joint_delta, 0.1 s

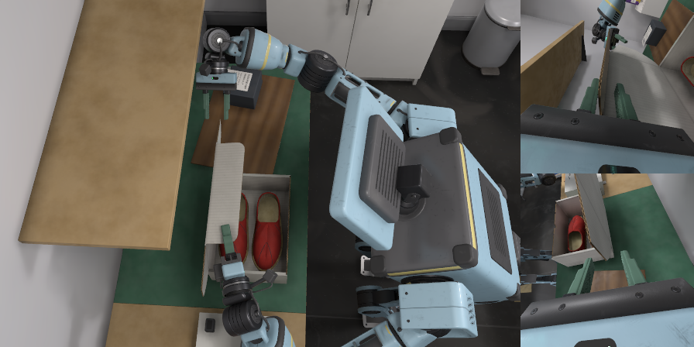R joints 136 36 -69 40 -54 102 -71, 660 -278 262, 0 77 -64, 100 0 0, 45. L joints 97 32 -26 99 -73 55 -119, 593 96 330, 26 -97 1, 2 0 -100, 26. Torso joints 252. Base. Camera 450 458 1465, 5 -42 -91, -100 -5 -4

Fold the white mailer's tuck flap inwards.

R499500500499500500499500 L554512461465518519630508 B500500500
